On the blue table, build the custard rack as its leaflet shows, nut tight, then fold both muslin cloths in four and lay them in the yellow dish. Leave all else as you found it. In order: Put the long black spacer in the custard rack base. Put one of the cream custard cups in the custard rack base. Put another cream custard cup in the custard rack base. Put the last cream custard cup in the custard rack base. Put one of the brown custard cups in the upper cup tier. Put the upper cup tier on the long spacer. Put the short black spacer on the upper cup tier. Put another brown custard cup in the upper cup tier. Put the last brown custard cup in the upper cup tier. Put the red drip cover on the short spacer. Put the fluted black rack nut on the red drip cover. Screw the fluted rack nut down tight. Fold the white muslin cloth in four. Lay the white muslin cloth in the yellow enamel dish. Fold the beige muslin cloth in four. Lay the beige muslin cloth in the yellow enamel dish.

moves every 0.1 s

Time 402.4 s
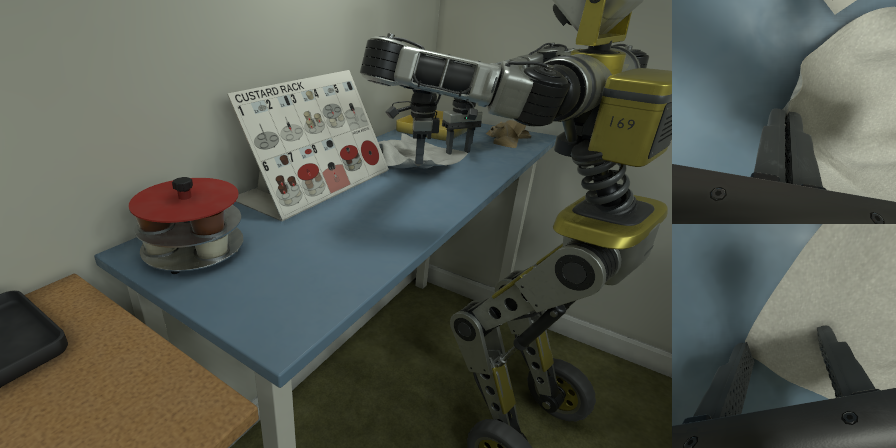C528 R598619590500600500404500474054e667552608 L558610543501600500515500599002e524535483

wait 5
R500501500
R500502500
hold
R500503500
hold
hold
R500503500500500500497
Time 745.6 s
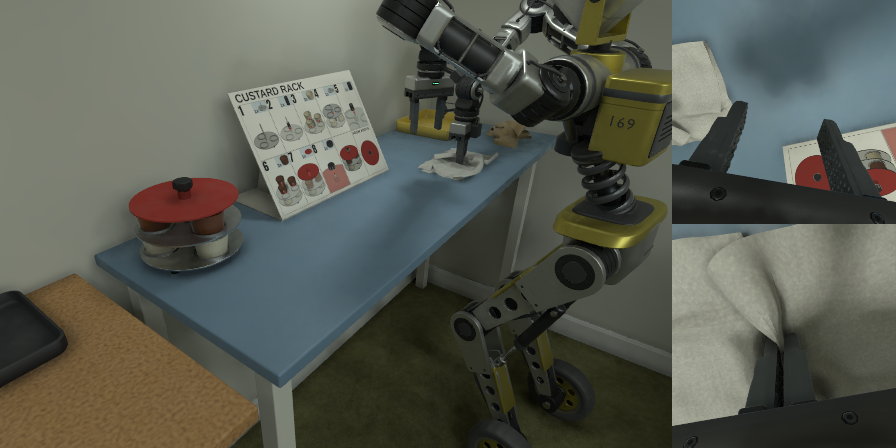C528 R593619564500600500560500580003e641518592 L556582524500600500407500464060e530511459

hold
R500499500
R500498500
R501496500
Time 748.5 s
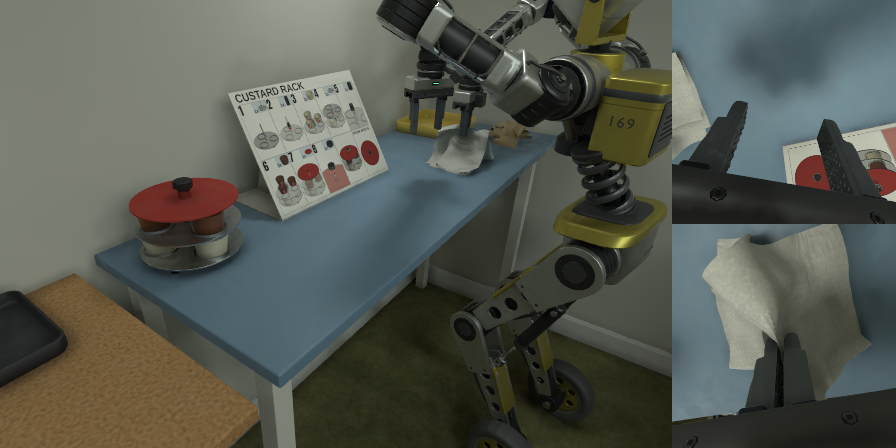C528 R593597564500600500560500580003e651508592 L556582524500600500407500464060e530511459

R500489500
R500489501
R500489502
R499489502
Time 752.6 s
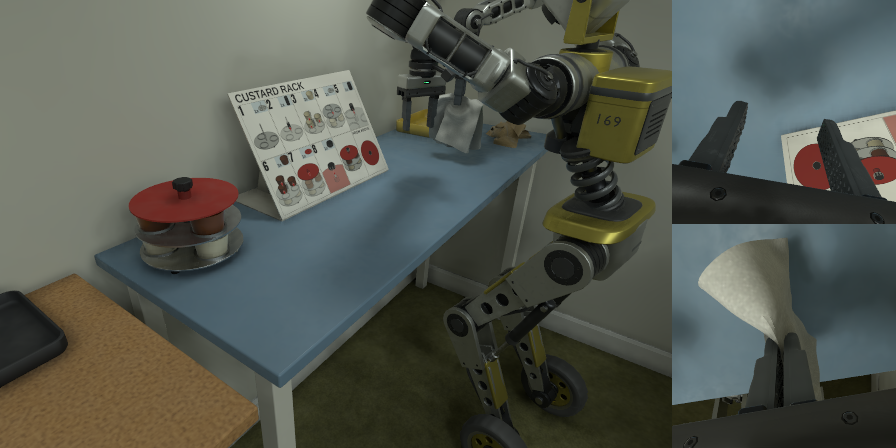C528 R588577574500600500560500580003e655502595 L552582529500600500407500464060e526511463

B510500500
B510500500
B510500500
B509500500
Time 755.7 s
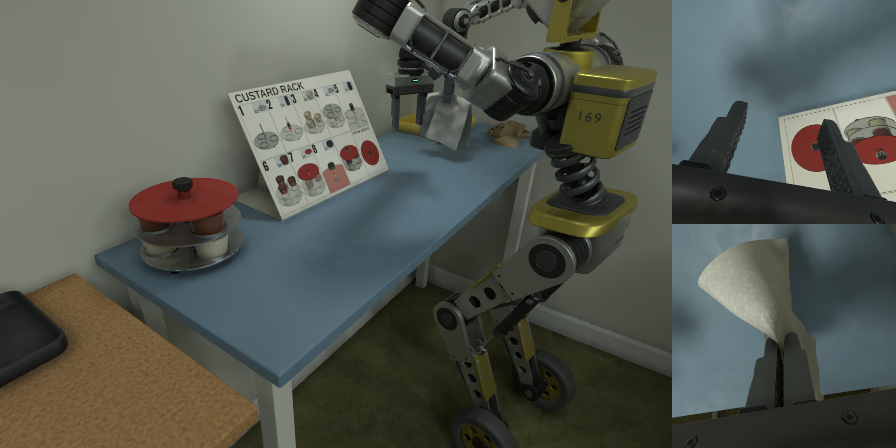C528 R583577581499600500560500580003e649502602 L546582535500600500407500464060e520511470

R494501514
R492501516
R491500517500501500500
R491500517
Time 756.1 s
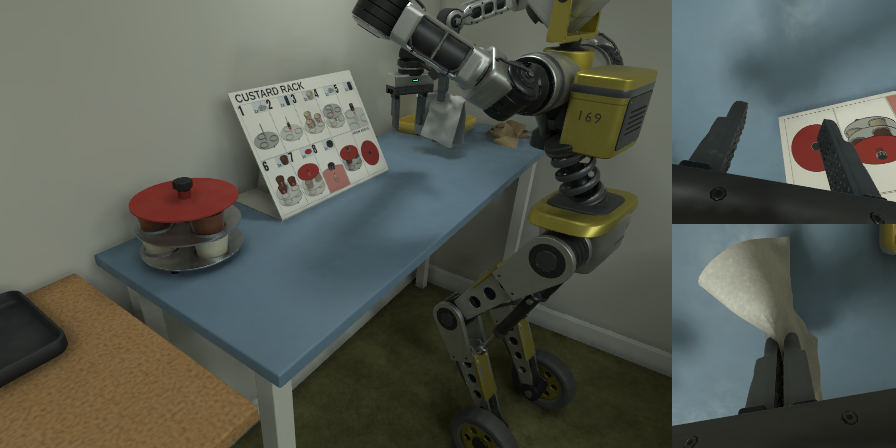C528 R579577587500600500561500579003e648505603 L546582535500600500407500464060e520511470

R492501517
R492501516
R492500516
R492500517
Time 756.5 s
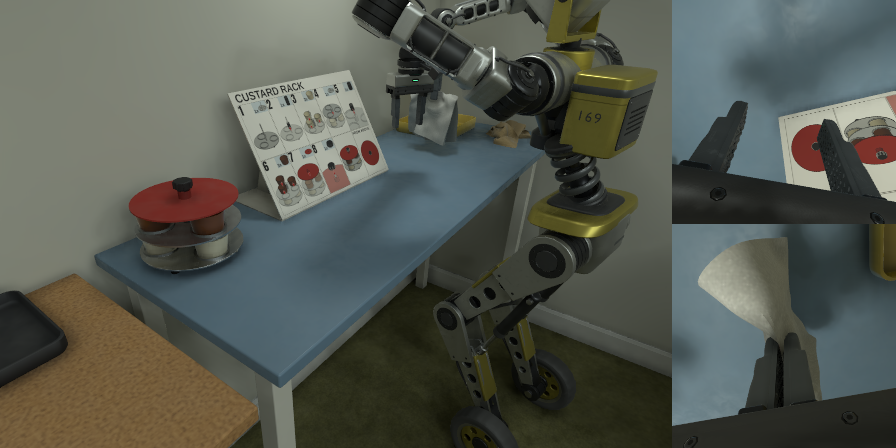C528 R576577595500600500561500579003e646507604 L546582535500600500407500464060e520511470

R492501517
R492501517500501500500
R492500517
R492500516
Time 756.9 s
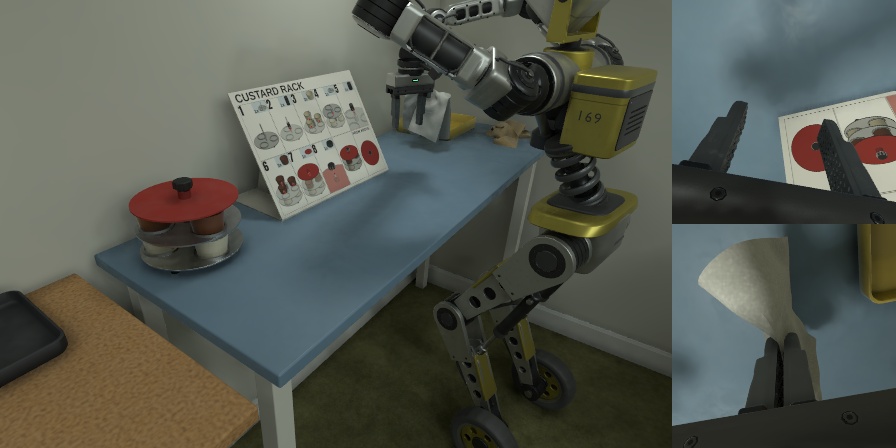C528 R572577602500600500562500579003e643510605 L546582535500600500407500464060e520511470

R491501516
R491501517
R492501517501501500500
R493500517
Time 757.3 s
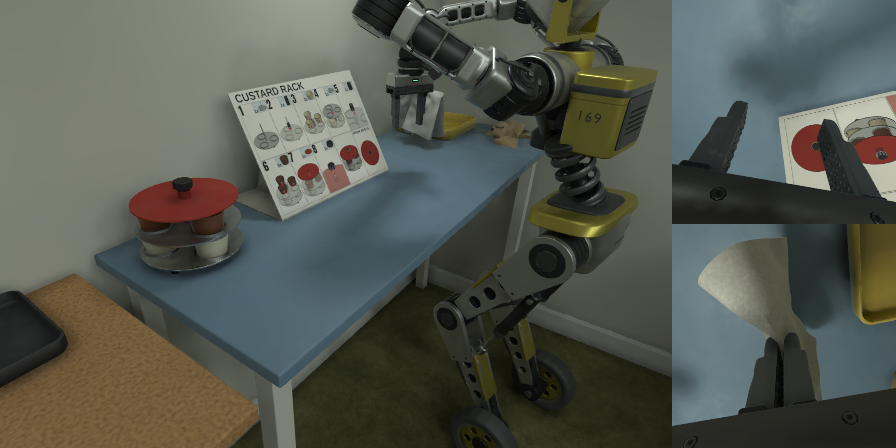C528 R569578610500600500562500578003e640513606 L546582535500600500407500464060e520511470

R496501518
R498503518
R501504518
R504504518
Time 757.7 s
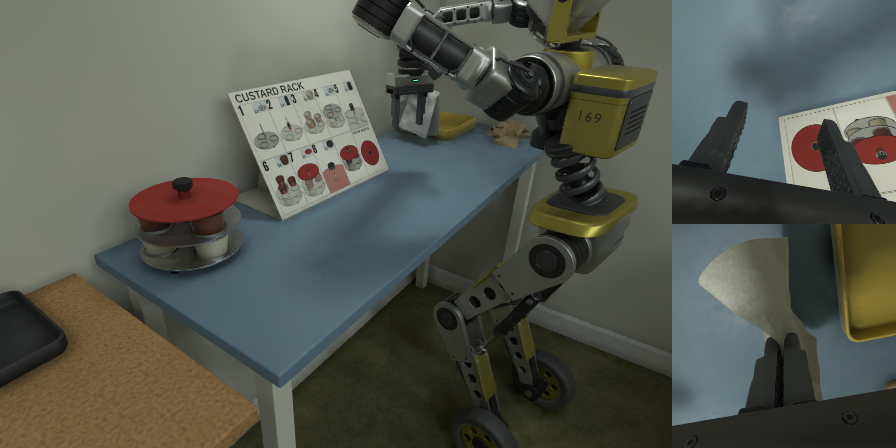C528 R568579618500600500563500578003e639516607 L546582535500600500407500464060e520511470

R506504517
R507504516e504502503
R507504515e504501503
R506503513e504502503
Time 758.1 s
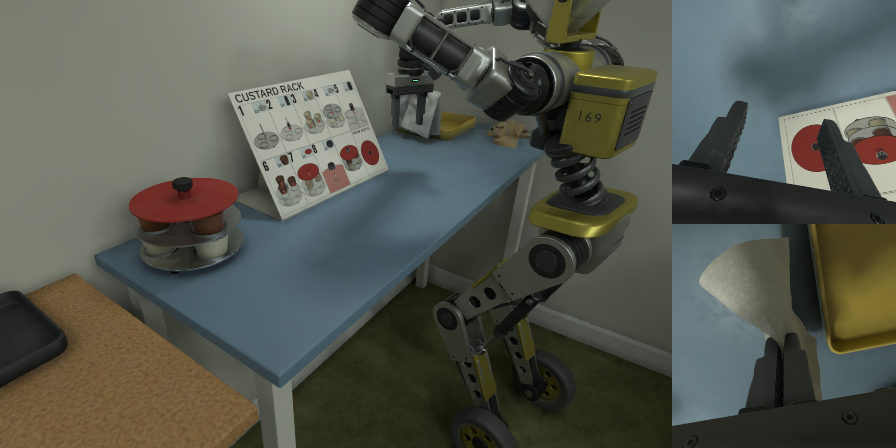C528 R571581625500600500563500578003e641517608 L546582535500600500407500464060e520511470

R505503509
R503502506
R501501503
hold
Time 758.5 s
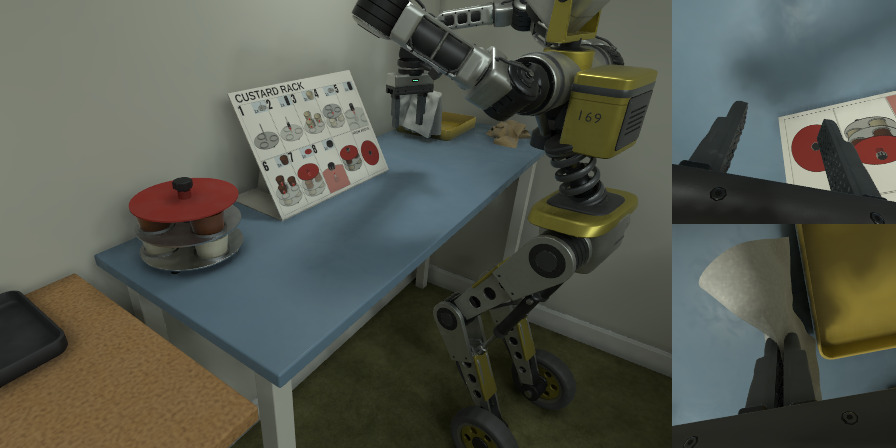C528 R572582628500600500563500578003e642518609 L546582535500600500407500464060e520511470

hold
hold
hold
hold
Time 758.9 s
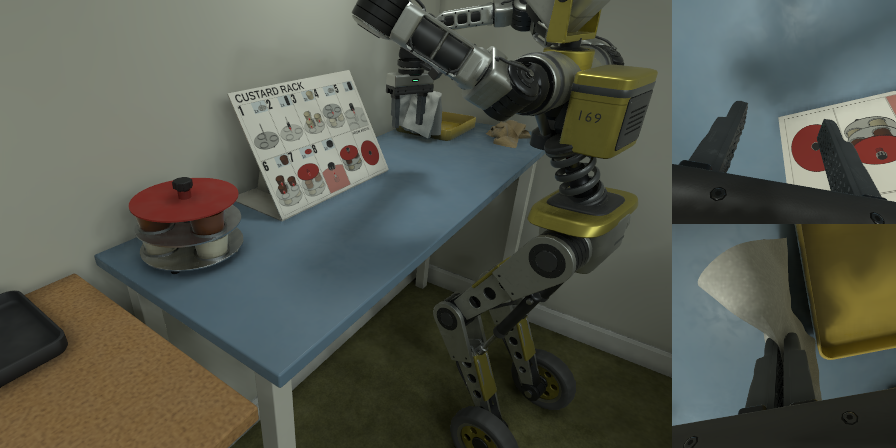C528 R572582628500600501563500578003e642518609 L546582535500600500407500464060e520511470

hold
hold
hold
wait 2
R502501503499500500500 L501499502502501500500
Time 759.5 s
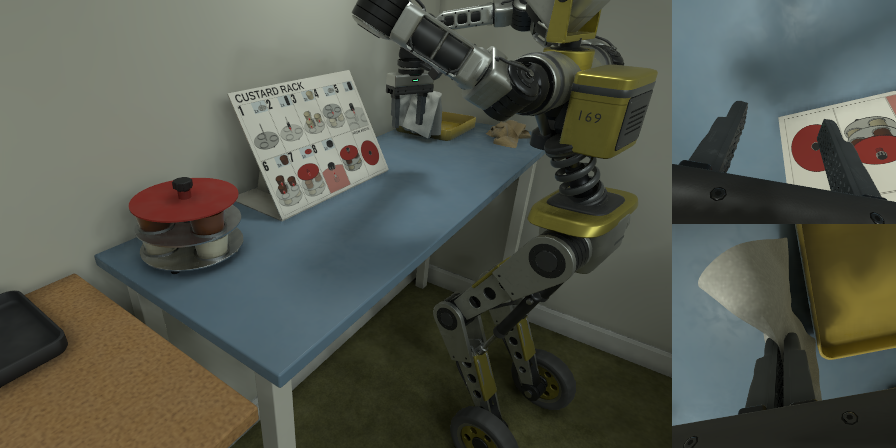C528 R572582628500600501563500578003e641518609 L546582535500600500407500464060e520511470

R505502505 L503498505504502500500
R507503507 L504498508505504500500
R508504509 L505498509506505501500
R508504510 L505498509507504501500
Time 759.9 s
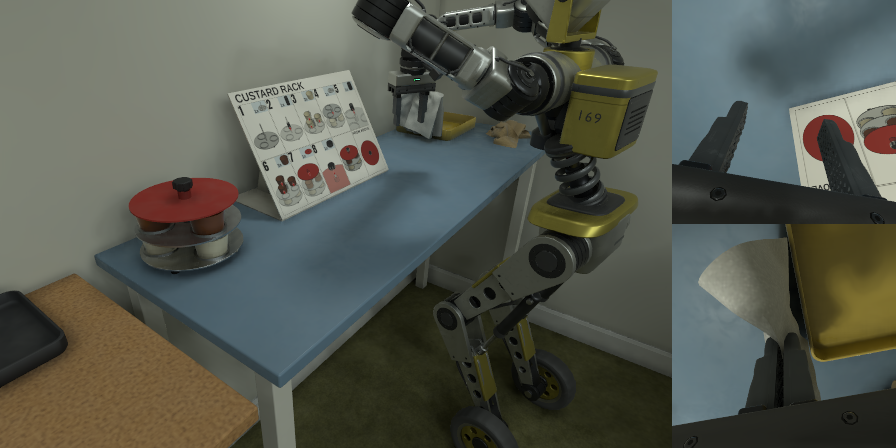C528 R575583631500600500563500578003e644519610 L548581538500600507405502469060e520511470

R508504510 L505497509507504500500
R508504510 L505497509507505500500
R509505510 L505497509507505500500
R509504509 L505497509507504500500
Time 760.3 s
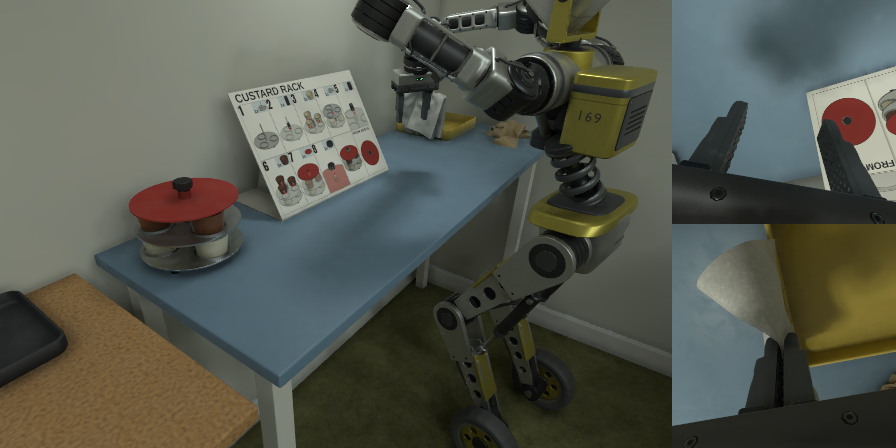C528 R579585635500600500563500578003e646521612 L550580542500598518403505476060e519512469

R508504509499500500500 L505497509506504500500
R507504509499500501500 L505497509507504500500
R507504509499500501500 L506497509507505500500
R508504509499500501500 L505497509507505500500
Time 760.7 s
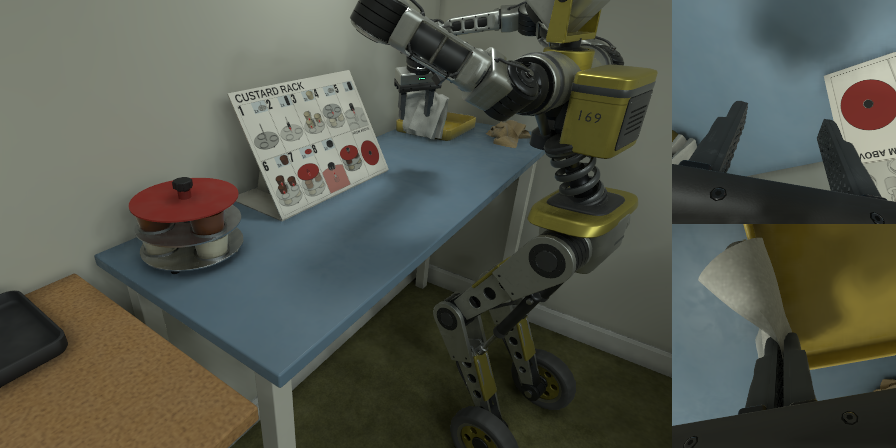C528 R582587639499600498562502578003e649522613 L553578546502596528402507483060e519513468

R508504510498500501500 L505497509507504500500
R507504510498501501500 L505497509507504501500
R507504510499501501500 L505497509507505501500
R507504510499500501500 L505497509507505500500
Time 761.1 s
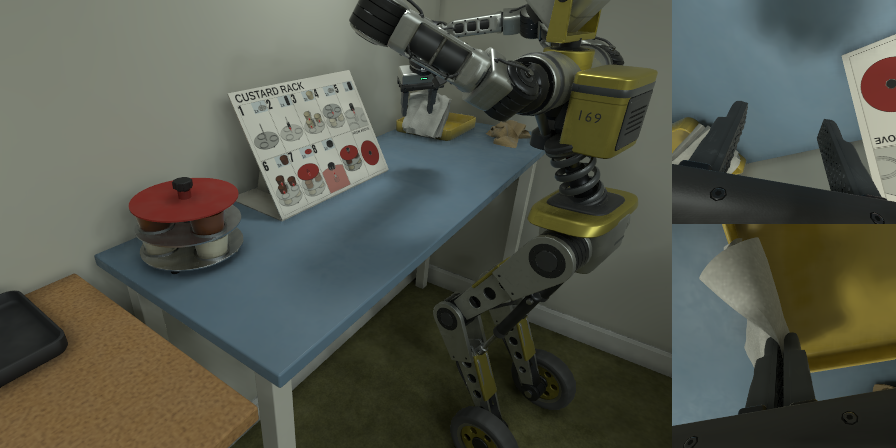C528 R585588643498600496563505578003e652524615 L555577550503593537401507490060e518514467

R507504509499500502500 L506497508506504500500
R508504509499500502500 L506497508506504500500e501499500
R508505510498500501500 L506497509507505500500
R507505510498500501500 L505496509507505500500
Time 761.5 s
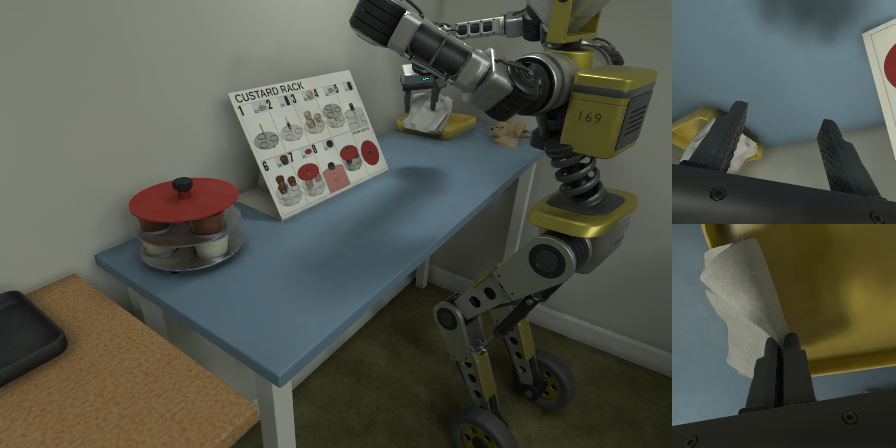C528 R589591648495600494563508577003e654527616 L558576554506588547400508499060e518514467

R507504509 L505496509507504500500
R508504509499500501500 L505497509507504501500
R508504509498500501500 L506497509507504501500
R507505509498500501500 L506497509507505500500
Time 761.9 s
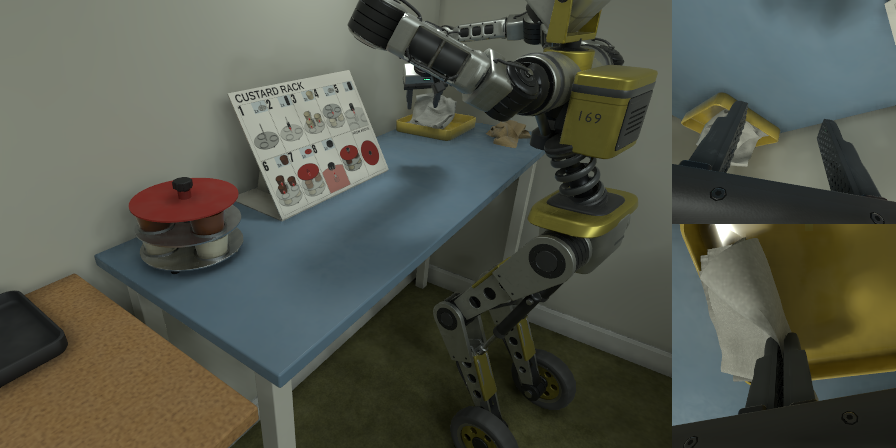C528 R593593652494599491562511577003e656529617 L560574558509583555400507506060e518515467

R507505509499500501500 L506496508507505500500
R507505509499500502500 L505496508507504500500
R507506509498500502500 L505496509507504500500
R506507509 L505497509506504500500
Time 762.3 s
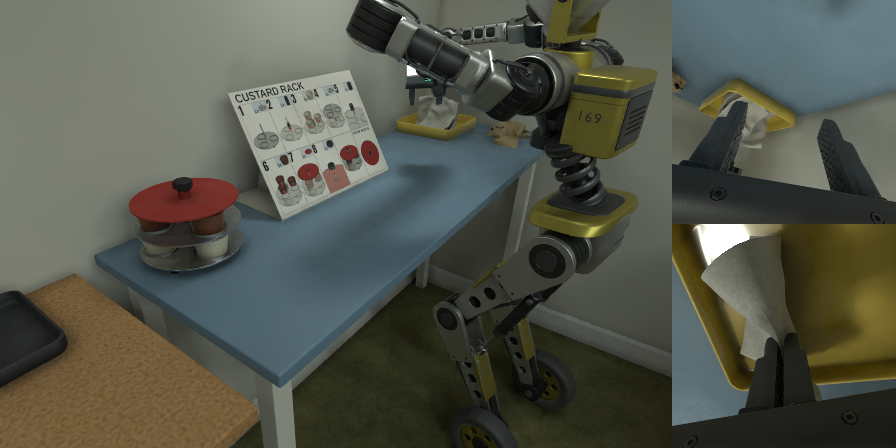C528 R596595656491599489562514577003e657532618 L563572562513577563401506514060e517517468

R506508508498500501500 L505497509506505501500
R505509507 L506496508507505500500
R505509507498500502500 L506496508507504500500e499501501
R505509506 L505496508507504500500e500500502
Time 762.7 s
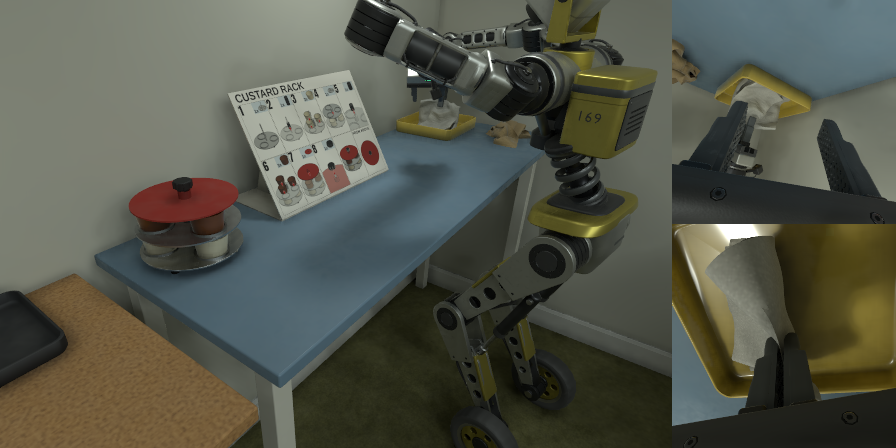C528 R598599659489598486562517577003e657535619 L565571565517570569402504521060e516518469

R505510506499500502500 L506496508507505500500
R504509505498500501500 L505497507506504500500
R504508504498500501500 L504497506505503501500
R502506503 L504498505504503501500
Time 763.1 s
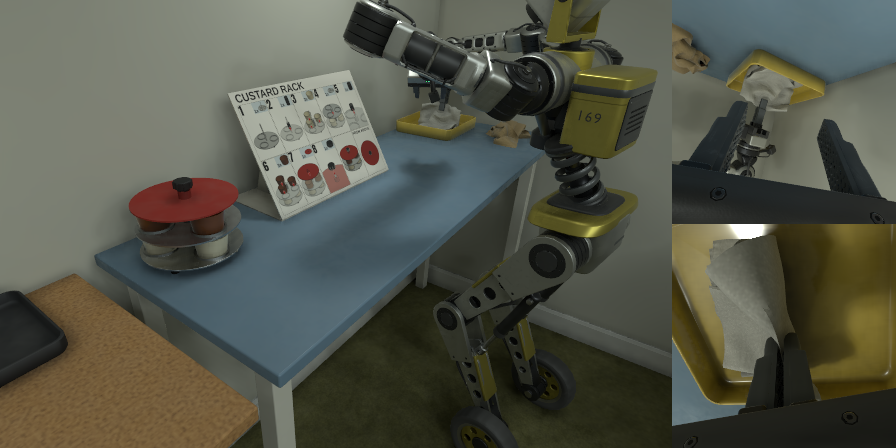C528 R600603661488598484561520576003e657538619 L567569569521564574404501527060e515519470

R502504503 L503499503503502500500
L501499502
hold
R500500500
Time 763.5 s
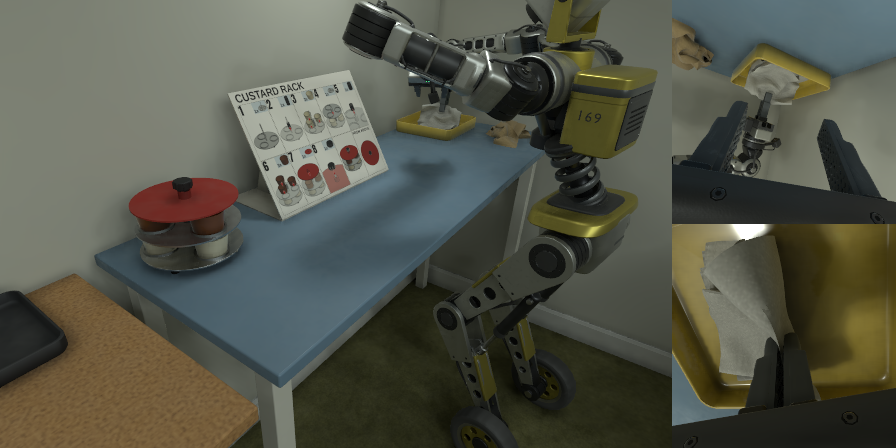C528 R601604662487598484561520576003e657539619 L568569570523562575404500529060e515520470

hold
R500500500499500500500
R501502501499500501500
R501504502
R502505502
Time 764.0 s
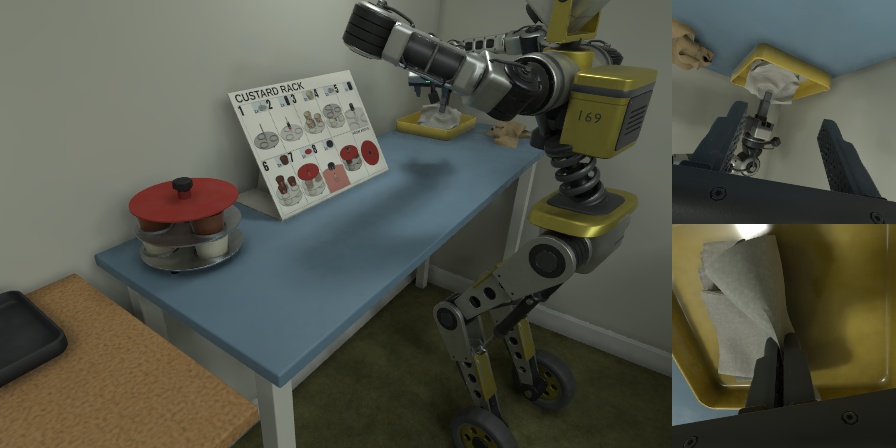C528 R601605663487598483561522576003e657540619 L568569570523562575404500529060e515520470

R502505502499500501500
R502505502
R502504502
R501504502499500500500
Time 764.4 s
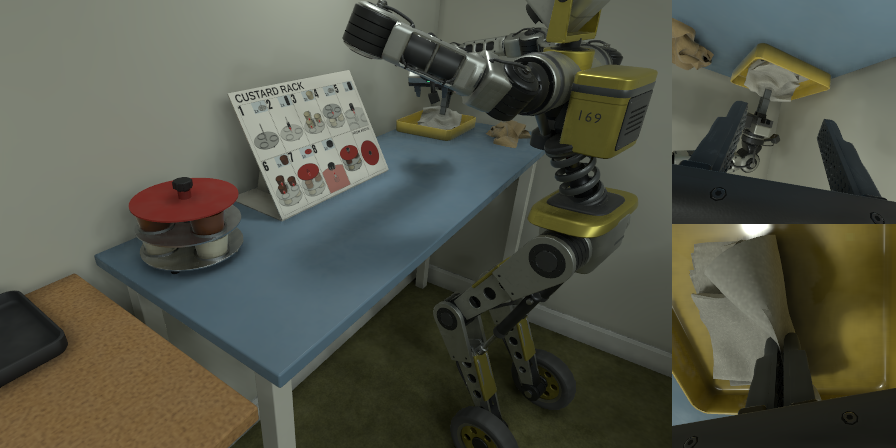C528 R602607663486597482561523576003e656542619 L568569570523562575404500529060e515520470

R501504503
R501505502499501501500
R501505502
R502505502
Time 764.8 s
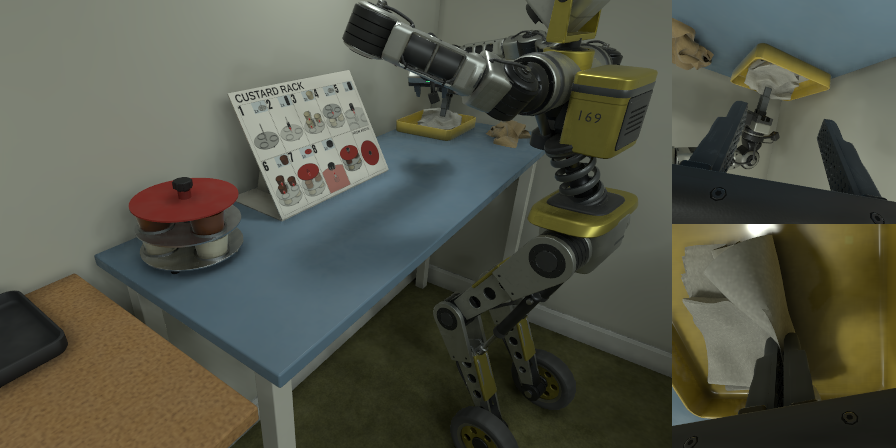C528 R602609664485597481561524575003e655544619 L568569570523562575404500529060e515520470

R501504502
R502504502499500501500
R502505502
R502505502
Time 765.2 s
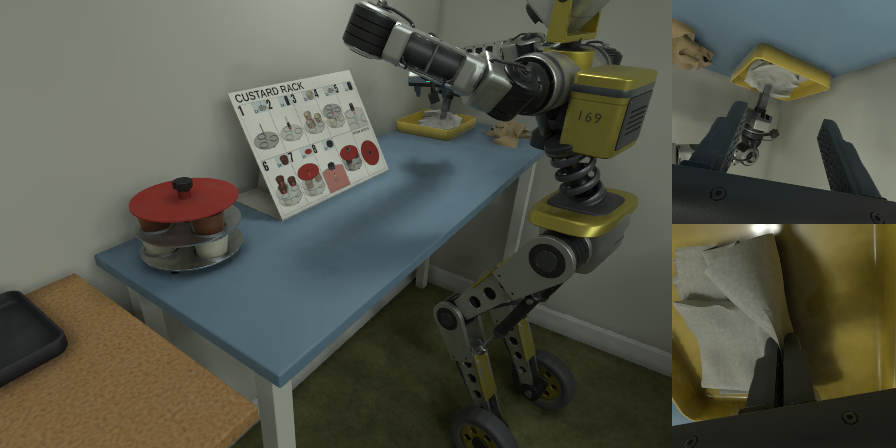C528 R603611665484597480561525575003e655545619 L568569570523562575404500529060e515520470

R501505502
R501505502
R501505502499500501500
R502505502
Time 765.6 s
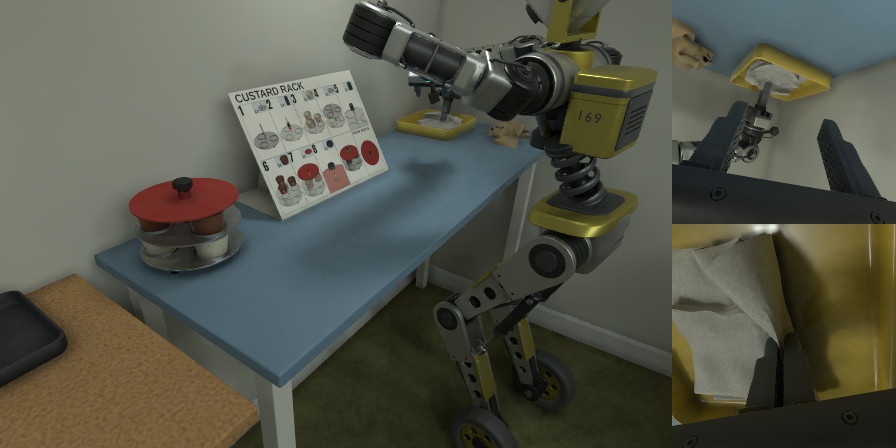C528 R604613666484597480561526575003e654547619 L568569570523562575404500529060e515520470

R501504502
R500502501
R500501500
hold
hold
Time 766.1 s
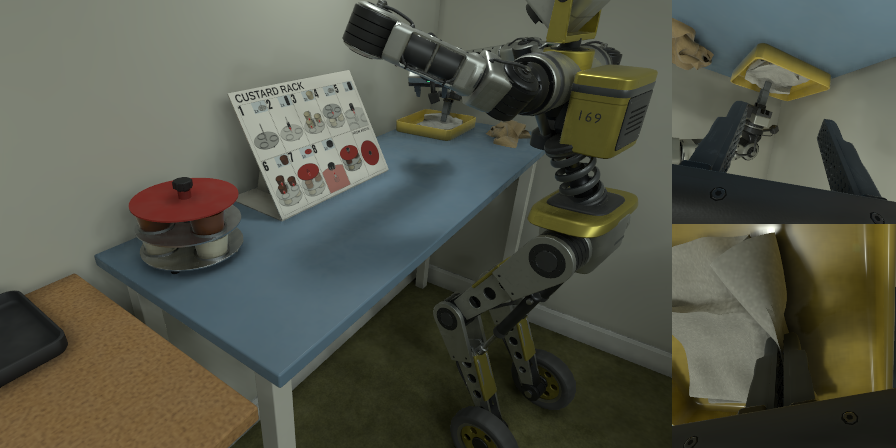C528 R604614667483596480561526575003e653548619 L568569570523562575404500529060e515520470

hold
R500500500500500500523
hold
hold
hold
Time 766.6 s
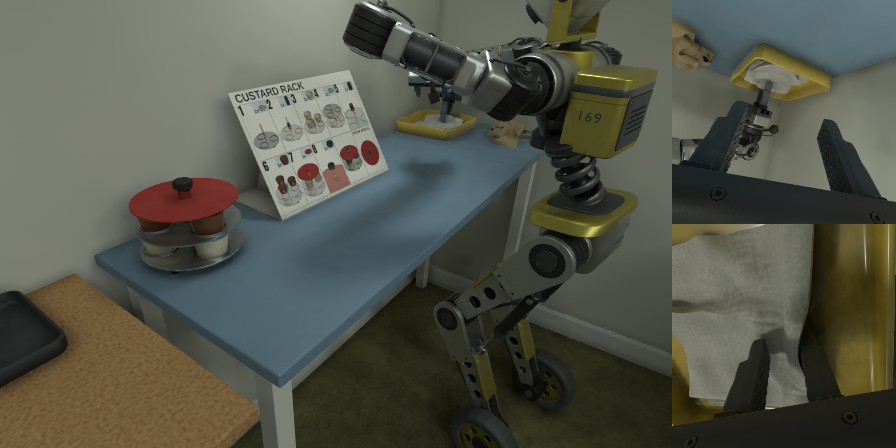C528 R604614667483596480561526575026e653548619 L568569570523562575404500529060e515520470

hold
hold
hold
R502498503501500499503
R505496506502499498504
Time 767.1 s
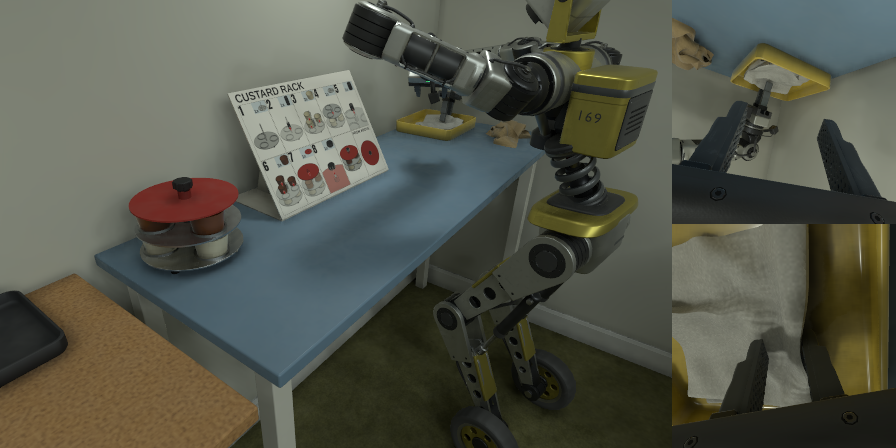C528 R605614668484597480561525575030e653548619 L568569570523562575404500529060e515520470

R507494508503499497500
R508493510504500497500
R509492511505500496500
R509491510506500496500
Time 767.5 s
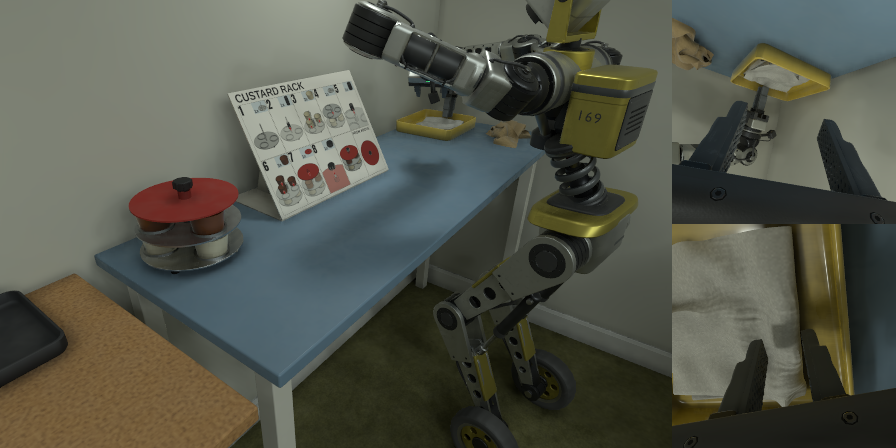C528 R609610672490599487562517577030e652546619 L568569570523562575404500529060e515520470

R504489505505500496500
R501487499503500497500
R498487495502500498500
R498487494503500498500e507482500
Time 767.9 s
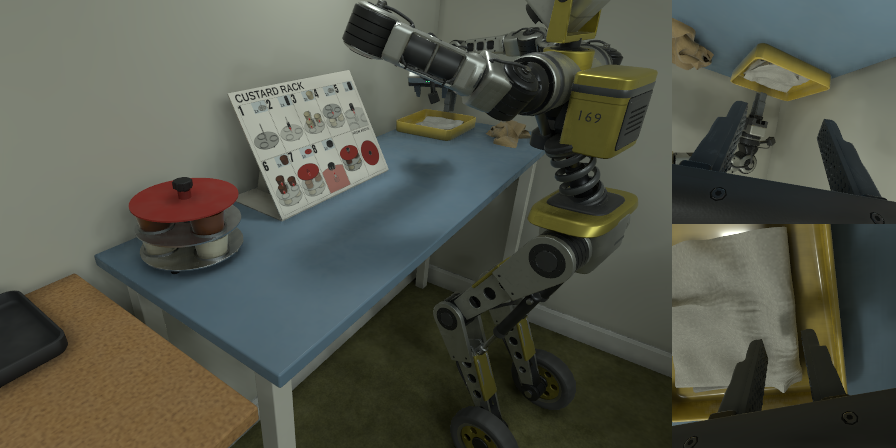C528 R609605671494599492562510578030e655541619 L568569570523562575404500529060e515520470

R497487494503500498500e505483499
R497486494502500498500
R497487493502500498500
R496487493501500499503
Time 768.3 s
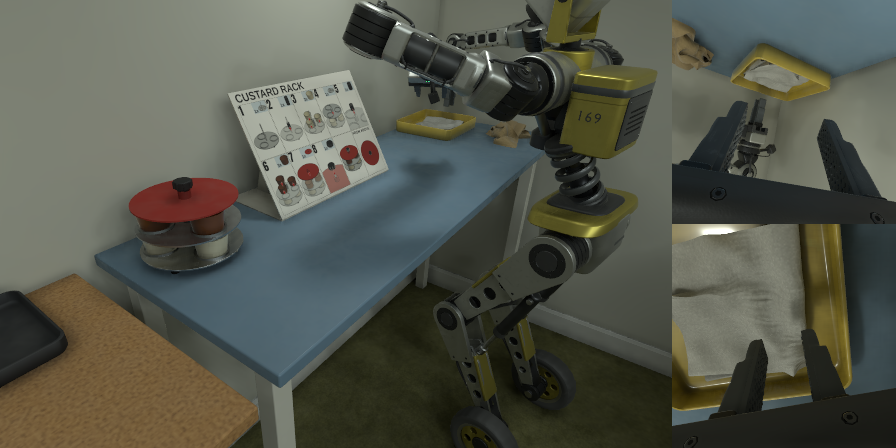C528 R607599669497600496562506578030e657535619 L568569570523562575404500529060e515520470

R496487493501500499500
R496487493
R496488493
R495488494501500500500
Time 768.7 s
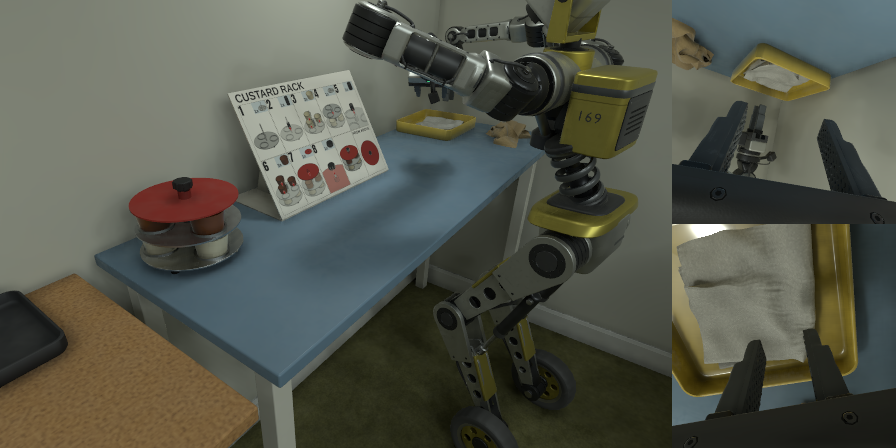C528 R605593666497600497562504578033e658531618 L568569570523562575404500529060e515520470

R495488493501500499500
R496487493501500499503
R496487493
R496487494
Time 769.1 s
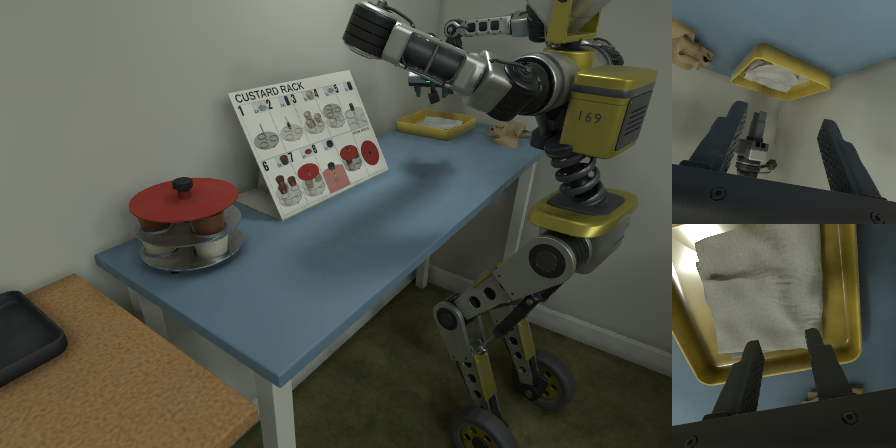C528 R604588663498600498563503578036e659527617 L568569570523562575404500529060e515520470

R495488493500500499500
R495488493501500499503
R495487493
R496487493
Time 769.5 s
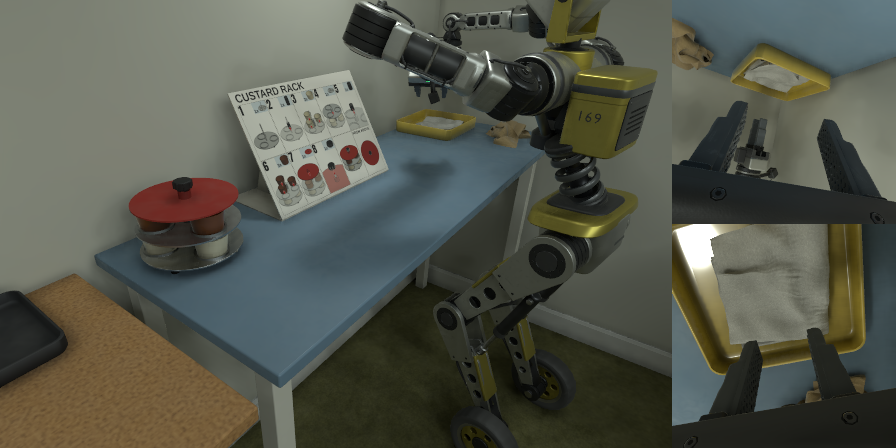C528 R601582660499600499563501578039e659524616 L568569570523562575404500529060e515520470

R496489493
R497491494501500499500
R497493496
R498495498
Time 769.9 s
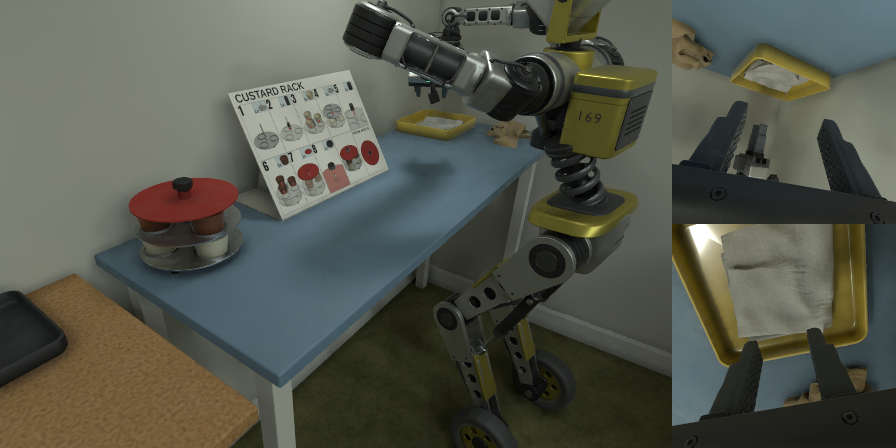C528 R600578657500600500563500578039e658522615 L568569570523562575404500529060e515520470

hold
R500499500
hold
hold
R502499497500496500503 L499500498
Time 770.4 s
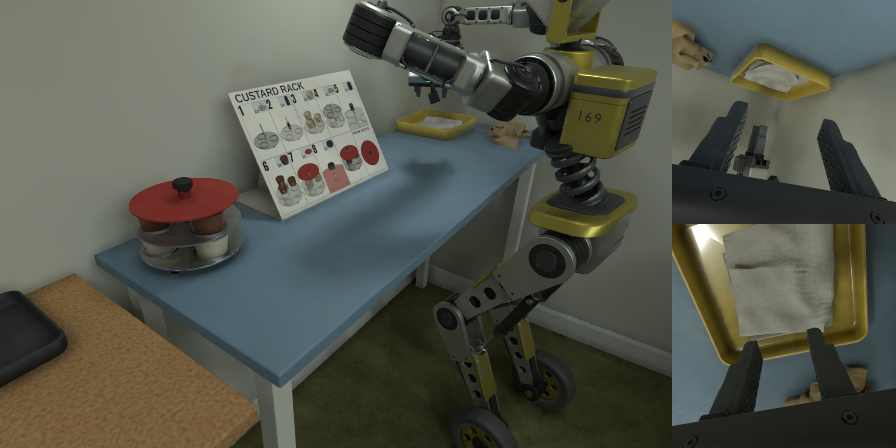C528 R600578657500600500562500578039e658521615 L568569570523562575404500529060e515520470

R505498493500491500500 L498500495499501500500
R508497490500487500500 L497501493498502501500
R509496488500484500500 L496501492498502501500
R509496488500484500500 L495500491498502501500
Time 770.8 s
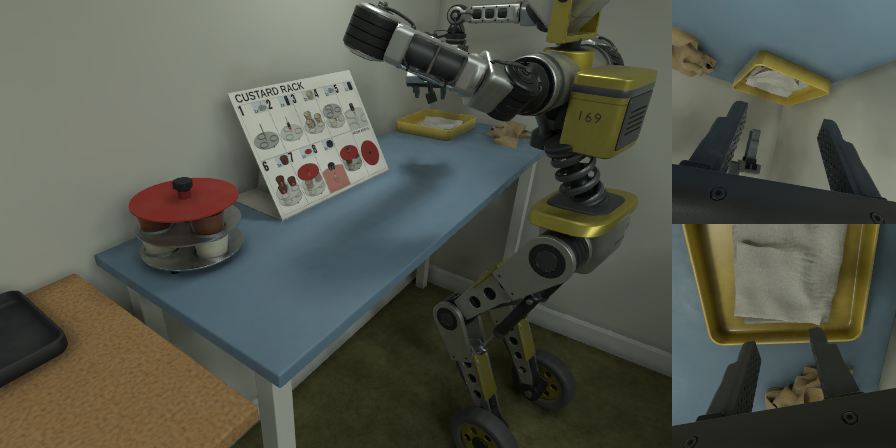C528 R603576653500600500544500590042e664520615 L566569566524564573405500531060e515520467

R509496488500484500503 L496500491498502501500
R509496488500483500500 L496501492498502501500
R509496488499483500500 L496501492498502501500e501501490
R509496487499484500500 L496500491499502501500e502500489
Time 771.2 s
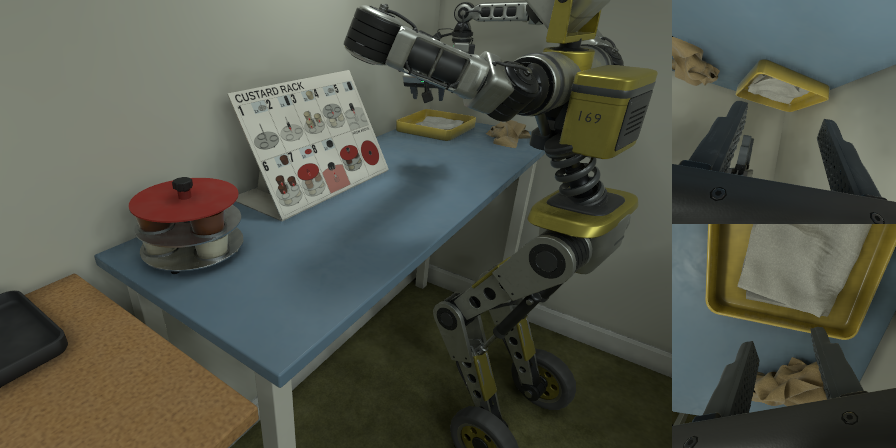C528 R607575647500600500520500598045e671519615 L565569563525566571406499534060e516521462

R509496487500484500503 L496500491498502500497e501503490
R509496488500484500500 L496500492498502500500
R510497488500484500500 L496500492498502501500
R510498488500484500500 L496501491498502501500
